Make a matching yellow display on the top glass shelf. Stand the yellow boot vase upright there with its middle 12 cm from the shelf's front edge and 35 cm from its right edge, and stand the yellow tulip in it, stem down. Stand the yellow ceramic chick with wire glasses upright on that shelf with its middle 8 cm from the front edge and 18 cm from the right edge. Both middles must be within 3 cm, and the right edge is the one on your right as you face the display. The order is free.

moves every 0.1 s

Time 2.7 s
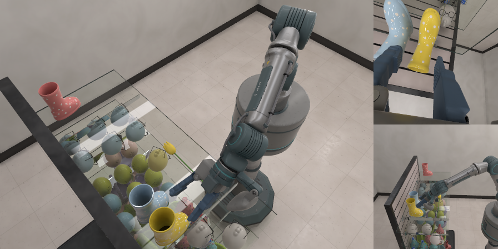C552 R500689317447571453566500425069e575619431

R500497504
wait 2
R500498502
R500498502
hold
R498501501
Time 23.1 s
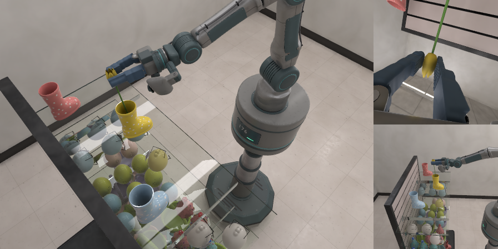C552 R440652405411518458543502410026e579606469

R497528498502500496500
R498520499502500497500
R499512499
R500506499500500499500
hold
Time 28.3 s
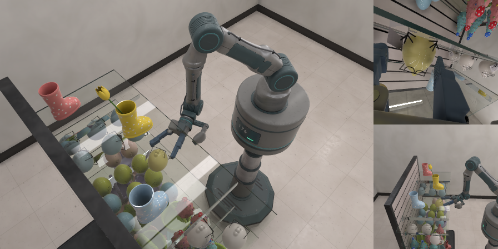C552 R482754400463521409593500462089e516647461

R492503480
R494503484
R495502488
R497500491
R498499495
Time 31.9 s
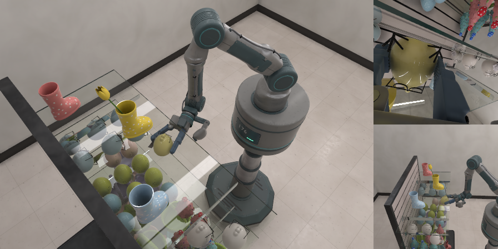C552 R482752406459521411591500458084e517644465

R513490549500505500500
R512486549500505500500
R510480547500505501500
R507474545500505501500
R503468541500505500500
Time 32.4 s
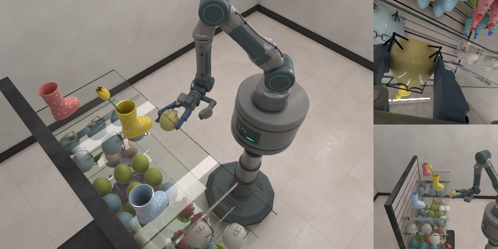C552 R486743432451520415586500450084e524636486

R499462537500505500500
R495458532500505500500
R491455527500505501500
R485454521500505501500
R479454516500505501500
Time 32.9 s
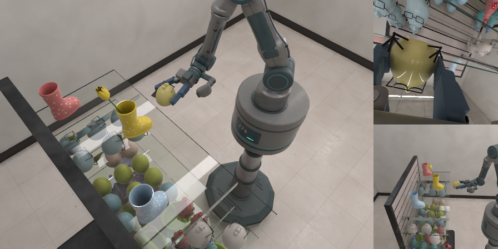C552 R481720449443521421581500441084e547619492

R473457509500505501500
R467462504500505500500
R461470498500505500500
R456478493500505501500
R453486489499505501500
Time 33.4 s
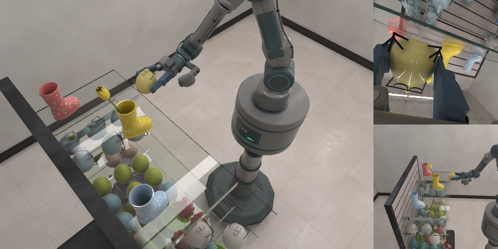C552 R460704449436521426576500435084e556613486

R452493487499504500500
R454500486500504500500
R458506485500504501500
R467511486500503501500
R477515489
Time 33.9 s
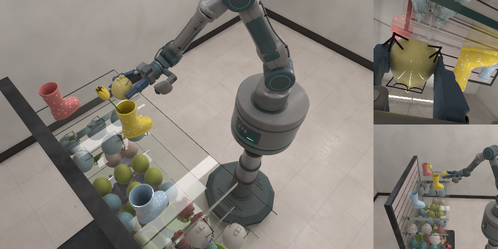C552 R437707441433521429573500431084e543620483

R487515494
R495513497500501500500
R500509498
R502506499
hold
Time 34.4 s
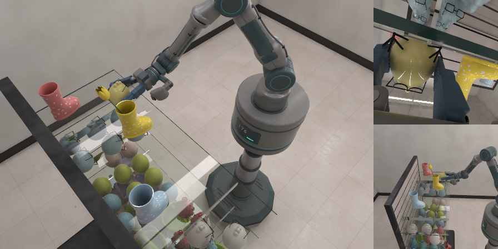C552 R434712440432520430572500430084e537624482

hold
R502500500500500500510
hold
hold
hold
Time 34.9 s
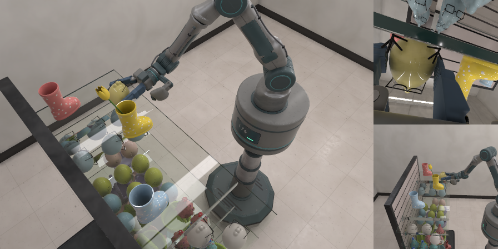C552 R434713440432521430572499430090e537624482

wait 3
R503498499
R504498500
R507497503
R511496507
R518493512
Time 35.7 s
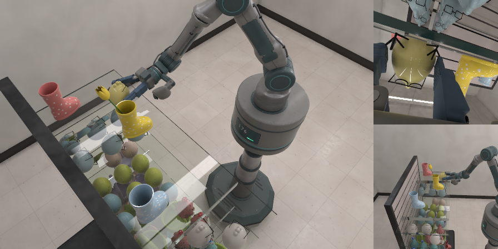C552 R437712442432521430572499430090e538623482

R524491518
R529486523
R531483525
R529480523
R525480519
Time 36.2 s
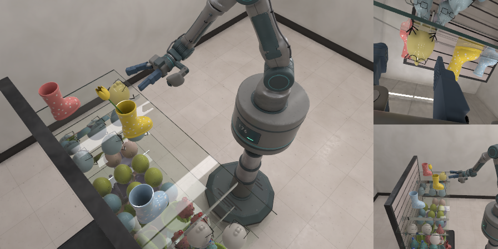C552 R451704454432520430572500430090e551616487

R518484514
R511489508
R505494503
R503497501
hold
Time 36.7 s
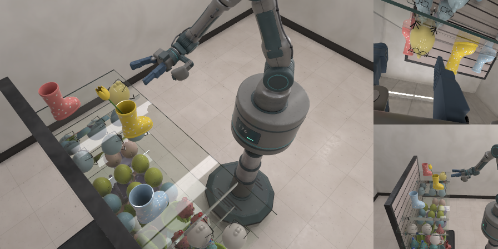C552 R455701457432521430572499430090e557613488

hold
hold
hold
hold
hold
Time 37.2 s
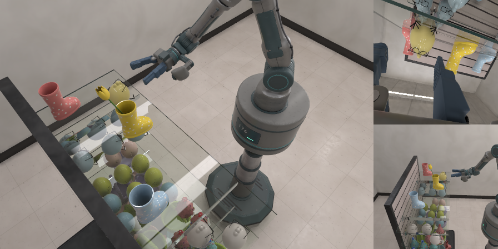C552 R455701457432521430572499430090e557613488

hold
hold
hold
hold
hold
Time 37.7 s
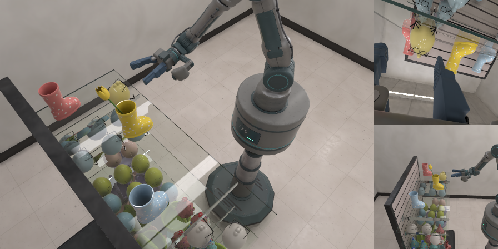C552 R455701457432521430572499430090e557613488

done
